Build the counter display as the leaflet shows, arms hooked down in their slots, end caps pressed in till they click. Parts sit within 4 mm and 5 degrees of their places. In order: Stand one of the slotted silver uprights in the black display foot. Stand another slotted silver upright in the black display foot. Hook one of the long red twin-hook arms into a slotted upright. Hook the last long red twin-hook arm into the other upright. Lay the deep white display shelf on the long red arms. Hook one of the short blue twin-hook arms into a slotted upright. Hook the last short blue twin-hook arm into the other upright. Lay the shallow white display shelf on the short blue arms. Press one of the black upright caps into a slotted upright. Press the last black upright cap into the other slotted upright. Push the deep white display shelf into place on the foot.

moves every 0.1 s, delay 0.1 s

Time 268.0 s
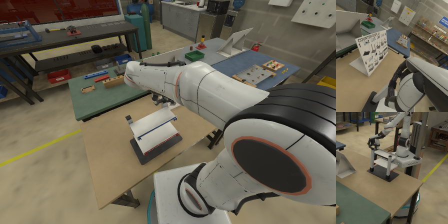C550 R493622373494599511583499556007t525547654i525588656m509564590r486560580l469560572e533530265 E489549

R500495499
R501496500
hold
hold
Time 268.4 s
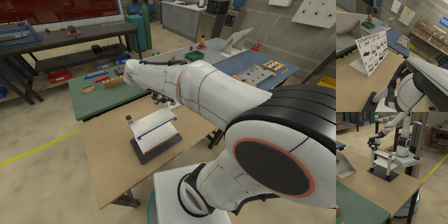C549 R493620373494599511583499556007t525547654i525588656m509564590r486560580l469560572e533530265 E489549

hold
R501501499
R502502499500499499500
R502503499
R501503500
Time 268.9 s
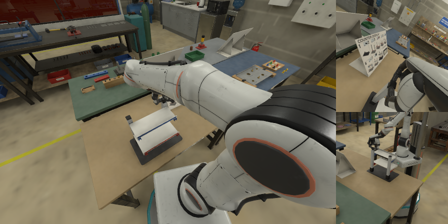C550 R494621372495599510582498557007t525547654i525588656m509564590r486560580l469560572e533530265 E489549

R501503500
R501502500
R501502499
R501502499
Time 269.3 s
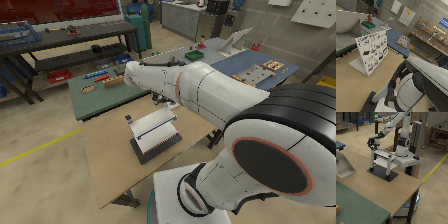C550 R494622373495599511582498557007t525547654i525588656m509564590r486560580l469560572e533530265 E489549

R501502500
R501502500
R500502500
R500501500
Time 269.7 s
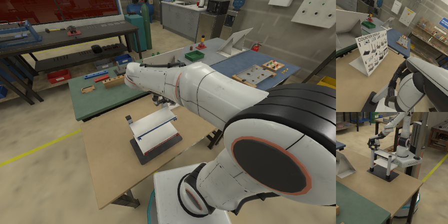C549 R494624372495599511582498557007t525547654i525588655m509564590r486560580l469560572e533530265 E489549

hold
hold
R501501499
R501502499
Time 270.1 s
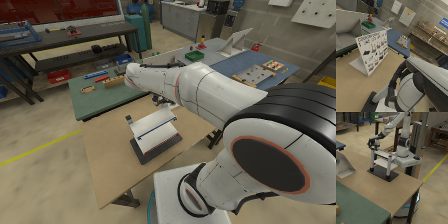C549 R494624373495599511582498557007t525547654i525588655m509564590r486560580l469560572e533530265 E489549

R500503500
R500504500
R500505500
R501506499
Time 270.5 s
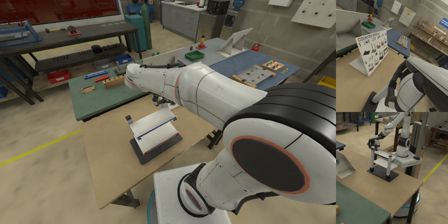C549 R494624373495599511582498557007t525547654i525587654m509564590r486560580l469560572e533530265 E489549

R500507499
R500508500
R500508500
R500509499
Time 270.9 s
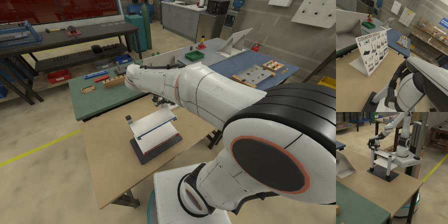C549 R494625373495599512582497557008t525546654i526586653m509564590r486560580l469560572e533530266 E489549

R500509499t501511496i501493500m500500499r499501499
R500500500500500500500
R500500500499500500500
hold
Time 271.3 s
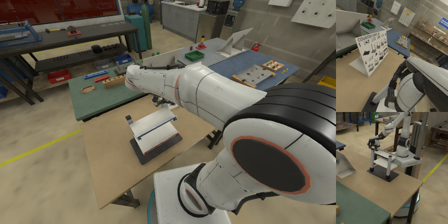C549 R494624373495599512583497556008t525546654i525587654m509564589r485561579l469560572e533531265 E489549

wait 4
R501502500
hold
R502502500i501491497
hold
hold
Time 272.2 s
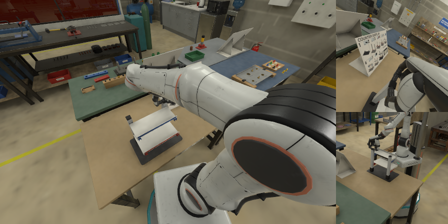C549 R494624373495599512582497557008t525546654i525586654m509564589r485561579l469560572e533530265 E489549

R501503500
R501504500
R502505500
R501506500
